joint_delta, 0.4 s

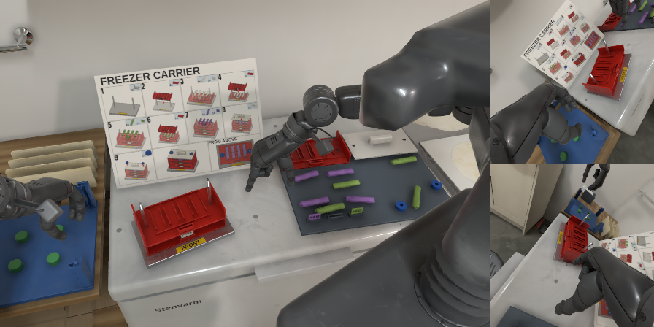R joints 87 52 -97 106 97 -46 -17, 444 -134 125, -3 1 -100, 40 91 0, 59, tips 15 -5 124, 15 95 127, 6 43 74, -10 41 66, -22 39 59. L joints 99 62 -102 93 107 -51 -22, 515 282 192, 0 -1 -100, -68 73 -1, 31, tips 15 -24 124, 23 -70 125, 6 -70 125, -10 -40 66, -21 -39 60. Torso joints 355. Base. Camera -43 246 782, 61 -39 -69, -54 -84 0

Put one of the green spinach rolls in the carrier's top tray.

R498680482592494516481477t500519500i500486499m500500500r500500500l500500500 L500499500498501499499501t500500500i500500500m500500500r500500499l500500500 T499 B500500500
